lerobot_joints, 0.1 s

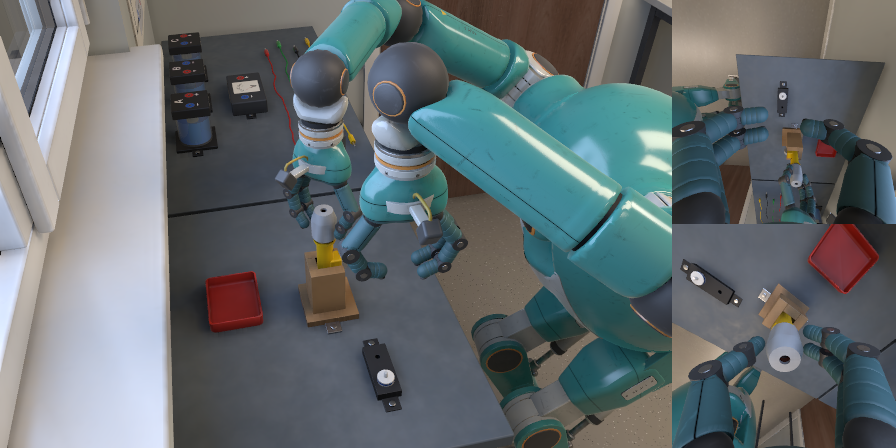R joints 157 29 -97 64 126 -92 110, 525 75 174, 0 0 -100, 70 -72 0, 42, tips 0 -30 145, 12 29 146, -12 29 147. L joints 170 86 -102 91 -57 114 46, 463 307 277, -2 0 -100, 100 8 -2, 31, tips 0 25 129, 12 -23 131, -12 -23 131. Torso joints 276. Base. Camera 598 830 779, -9 -77 -63, -99 13 -2
{"right_j1.pos": 157.0, "right_j2.pos": 29.4, "right_j3.pos": -96.8, "right_j4.pos": 64.3, "right_j5.pos": 126.1, "right_j6.pos": -91.9, "right_j7.pos": 110.4, "right_grip.pos": 33, "right_thumb_x.pos": 0.0, "right_thumb_y.pos": -30.0, "right_thumb_z.pos": 145.4, "right_index_x.pos": 11.5, "right_index_y.pos": 28.8, "right_index_z.pos": 146.3, "right_middle_x.pos": -11.5, "right_middle_y.pos": 29.4, "right_middle_z.pos": 146.9, "left_j1.pos": 170.5, "left_j2.pos": 85.8, "left_j3.pos": -101.9, "left_j4.pos": 90.9, "left_j5.pos": -57.3, "left_j6.pos": 113.7, "left_j7.pos": 46.4, "left_grip.pos": 25, "left_thumb_x.pos": 0.0, "left_thumb_y.pos": 25.0, "left_thumb_z.pos": 129.3, "left_index_x.pos": 11.5, "left_index_y.pos": -23.4, "left_index_z.pos": 130.9, "left_middle_x.pos": -11.5, "left_middle_y.pos": -23.4, "left_middle_z.pos": 130.9, "t1.pos": 276.2, "forward.pos": 0.0, "left.pos": 0.0, "turn_left.pos": 0.0}

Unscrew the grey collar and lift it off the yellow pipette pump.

{"right_j1.pos": 157.2, "right_j2.pos": 29.5, "right_j3.pos": -97.0, "right_j4.pos": 64.5, "right_j5.pos": 126.4, "right_j6.pos": -91.7, "right_j7.pos": 113.5, "right_grip.pos": 34, "right_thumb_x.pos": 0.0, "right_thumb_y.pos": -29.6, "right_thumb_z.pos": 145.3, "right_index_x.pos": 11.5, "right_index_y.pos": 28.9, "right_index_z.pos": 146.2, "right_middle_x.pos": -11.5, "right_middle_y.pos": 29.7, "right_middle_z.pos": 146.8, "left_j1.pos": 170.5, "left_j2.pos": 85.8, "left_j3.pos": -101.8, "left_j4.pos": 90.8, "left_j5.pos": -57.3, "left_j6.pos": 113.7, "left_j7.pos": 46.4, "left_grip.pos": 25, "left_thumb_x.pos": 0.0, "left_thumb_y.pos": 24.7, "left_thumb_z.pos": 129.3, "left_index_x.pos": 11.5, "left_index_y.pos": -23.5, "left_index_z.pos": 131.1, "left_middle_x.pos": -11.5, "left_middle_y.pos": -23.5, "left_middle_z.pos": 131.1, "t1.pos": 276.2, "forward.pos": 0.0, "left.pos": 0.0, "turn_left.pos": 0.0}
